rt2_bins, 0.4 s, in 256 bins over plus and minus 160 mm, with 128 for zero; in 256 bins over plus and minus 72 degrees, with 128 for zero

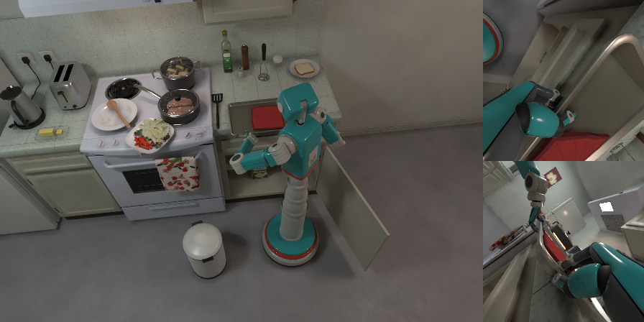R 199 -246 920, 50 41 -76, 58 49 65, 0, tips 9 24 82, 14 30 82, 2 33 81, -10 33 81, -19 38 72. L 389 -33 912, 72 -70 -2, 1 -2 100, 0, tips 11 -27 80, 14 -35 82, 3 -35 82, -7 -36 80, -18 -35 72. Camera -499 966 2346, 42 -45 -79, -77 -64 -5

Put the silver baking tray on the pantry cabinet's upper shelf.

0 129 130 140 126 127 128 255 128 128 128 128 128 128 128 128 128 129 127 127 127 128 128 129 131 140 126 126 128 255 128 128 128 128 128 128 128 128 128 128 127 128 128 128 128
